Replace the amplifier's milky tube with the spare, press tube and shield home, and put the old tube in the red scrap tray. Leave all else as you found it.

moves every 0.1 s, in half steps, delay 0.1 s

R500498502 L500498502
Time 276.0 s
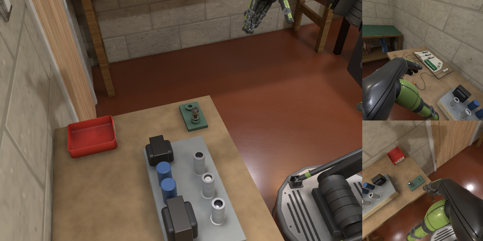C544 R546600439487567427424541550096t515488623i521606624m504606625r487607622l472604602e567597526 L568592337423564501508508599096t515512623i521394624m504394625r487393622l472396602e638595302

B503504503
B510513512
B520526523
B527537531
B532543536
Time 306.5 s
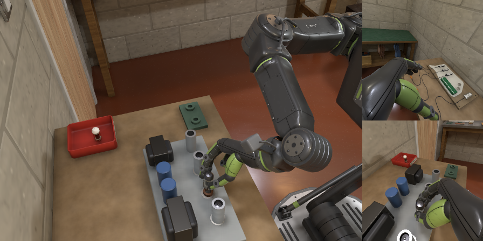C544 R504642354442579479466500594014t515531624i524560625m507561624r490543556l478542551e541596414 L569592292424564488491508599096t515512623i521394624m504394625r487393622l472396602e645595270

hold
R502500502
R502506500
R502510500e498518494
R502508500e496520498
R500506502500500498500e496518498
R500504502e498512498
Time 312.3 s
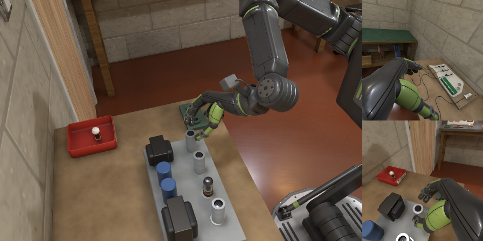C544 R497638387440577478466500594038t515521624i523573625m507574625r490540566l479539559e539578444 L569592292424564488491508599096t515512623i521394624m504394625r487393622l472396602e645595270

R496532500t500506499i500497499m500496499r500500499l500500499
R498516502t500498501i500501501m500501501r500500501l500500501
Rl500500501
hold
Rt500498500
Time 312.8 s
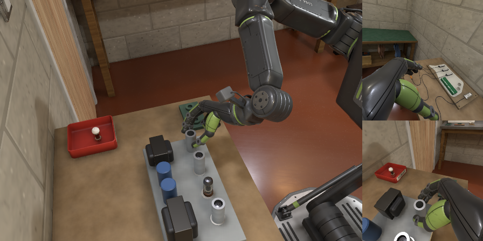C544 R496644387440577478466500594036t515522625i524573626m507573626r490540567l478539560e537582442 L569592292424564488491508599096t515512623i521394624m504394625r487393622l472396602e645595270

Rt500506500i500494500m500494500
Rt500506500l500500499
Ri500494500m500494500
Rt500505500i500494500m500494500
Rt500504500i500494500m500494500
Rt500500499i500493500m500498500
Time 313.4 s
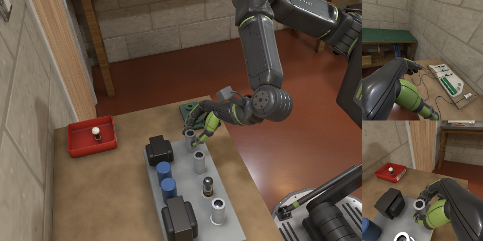C544 R496644387440577478466500594022t515527625i524564626m507565626r490540567l478539559e537582442 L569592292424564488491508599096t515512623i521394624m504394625r487393622l472396602e645595270

Rt500505499i500497499m499497499r500500499
Rt501513497i499496498m499495498r500500497l501500498
Rt502520494i499494497m499492496
Ri499492497m500492496r500500497l501501497
Rt502518495i498490497m500491496r500500497
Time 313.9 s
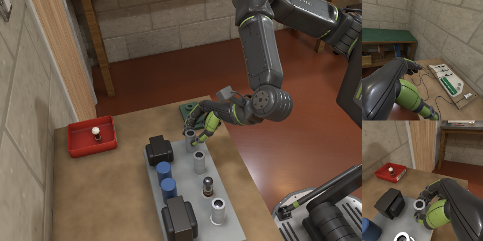C544 R496644387440577478466500594019t515529624i524563626m506563625r490540564l479539557e537582442 L569592292424564488491508599096t515512623i521394624m504394625r487393622l472396602e645595270

Rr500500497l501500498
R500496502r500500497l500500498
R500478502i499490497r500500497l500500498
R502456502
R502434502r500501497l500501498
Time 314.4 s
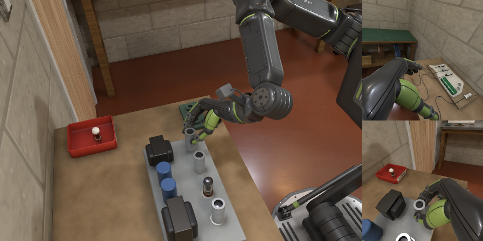C544 R496641387440577478466500594019t515529624i524563626m506563625r490540560l479540554e538581443 L569592292424564488491508599096t515512623i521394624m504394625r487393622l472396602e645595270

R502422496
R508434471
R518454441502500498500r500501499l500501499
R524476414502500496500
R527492402502500496500
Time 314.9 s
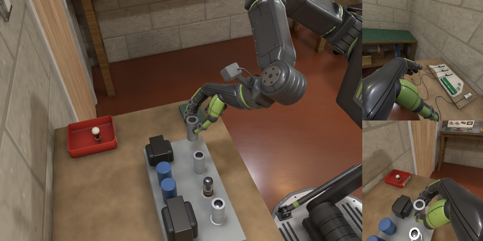C544 R498626378441578479466500594019t515529624i524563626m506563625r490541557l478541552e542575439 L569592293424564488491508599096t515512623i521394624m504394625r487393622l472396602e645595270

R527498402502500496500m500492497r499501499l500500499e513534405
R526500412e506552413
R518510439500500498500e499554438
R509518465e495546464
R505512488
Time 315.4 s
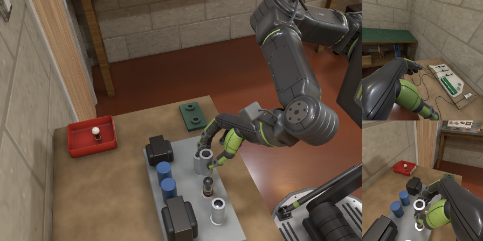C544 R504627355444580480466500594019t515529624i524563626m507563625r490542556l478542551e545584416 L569592292424564488491508599096t515512623i521394624m504394625r487393622l472396602e645595270

hold
R502498504
hold
R500500502
R500508502
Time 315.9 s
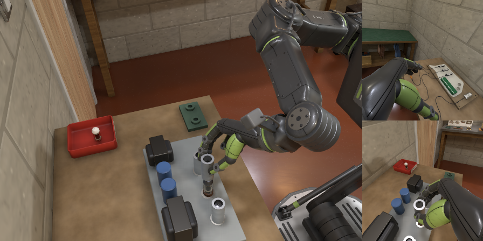C544 R504628354444580480466500594019t515529624i524563626m507563625r490542556l478542551e544587414 L569592292424564488491508599096t515512623i521394624m504394625r487393622l472396602e645595270

R502516504
R502520504
R502522504
R502526502
R502530502e490528497
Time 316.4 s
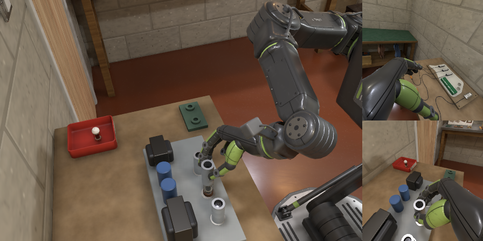C544 R505634354443580480466500594019t515529624i524563626m507563625r490542556l478542551e543589414 L569592292424564488491508599096t515512623i521394624m504394625r487393622l472396602e645595270

R502532502e486540497
R500530504
R500526504
R502520502
R502514502
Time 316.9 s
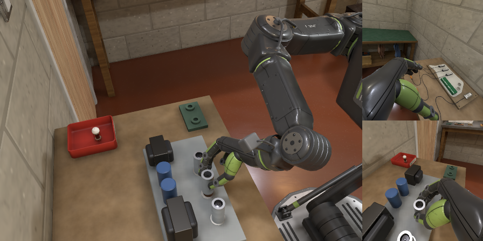C544 R504642354444580480466500594019t515529624i524563626m507563625r490542556l478542551e540597414 L569592292424564488491508599096t515512623i521394624m504394625r487393622l472396602e645595270

R502510502
R502508504
R502506504500500498500
hold
hold
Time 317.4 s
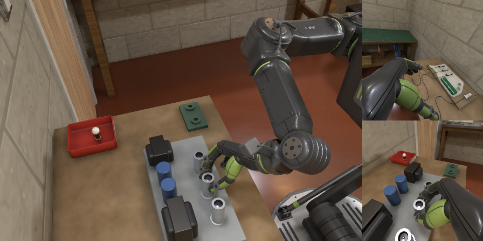C544 R505644354444580480466500594019t516529624i524563626m507563625r490542556l478542551e540598414 L569592292424564488491508599096t515512623i521394624m504394625r487393622l472396602e645595270

R500504502t502525491i497486495m499490496r500501500
Rt502526490m499489495
R500500502
R500496502
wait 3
Rt501513496i499493498m500494498
R502500504t501500500i500499500m500499500
Rt500498500i500502500m500502500
R502496502t500497500i500504500m500505500
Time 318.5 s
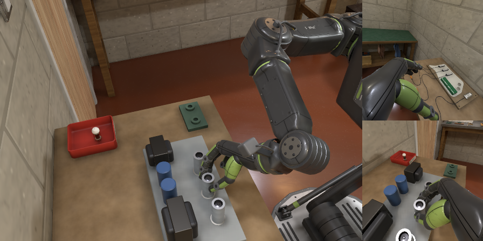C544 R505644354444580480466500594020t515528624i524563626m506563625r490543556l478541551e540598414 L569592292424564488491508599096t515512623i521394624m504394625r487393622l472396602e645595270

R506482504t499491500i500511500m500512500r500499502l500499501
R513460507t500486500i500514500m500514500r500500504l501497503
R521438511t500490500r500499504l501498505
R531422514t500496500i500505500e517446509
R541416517m500501500r500497504e529426510
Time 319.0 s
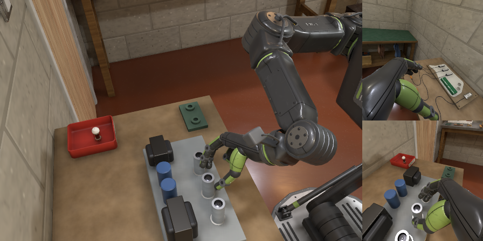C544 R507637355444580480466500594047t515515624i524577626m506577625r490542560l478539554e541594415 L569592292424564488491508599096t515512623i521394624m504394625r487393622l472396602e645595270

R546418521r500498504l500501503e535422513
R539436517r500499505e531440512
R527456512r500500502l500500502e525458506
R513478507r500500502l500500501
Rl501500501
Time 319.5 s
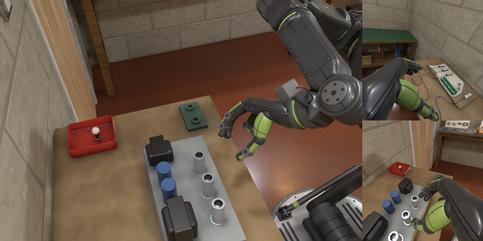C544 R517619359444580480466500594049t515515624i524579626m506579625r490540565l478540558e548577418 L570592292424564488491508599096t515512623i521394624m504394625r487393622l472396602e645595270

Rl501500501
hold
hold
hold
hold
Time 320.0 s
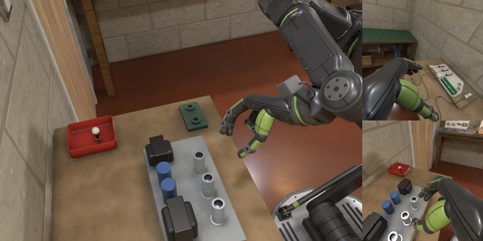C544 R518618359444580480466500594049t515515624i524579626m506579625r490540566l479540559e549576418 L569592292424564488491508599096t515512623i521394624m504394625r487393622l472396602e645595270

hold
hold
hold
hold
hold
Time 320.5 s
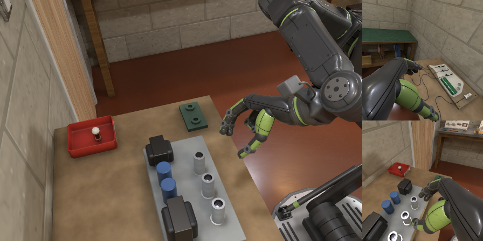C544 R518618359444580480466500594049t515515624i524579626m506579625r490540566l479540559e549576418 L569592292424564488491508599096t515512623i521394624m504394625r487393622l472396602e645595270

done
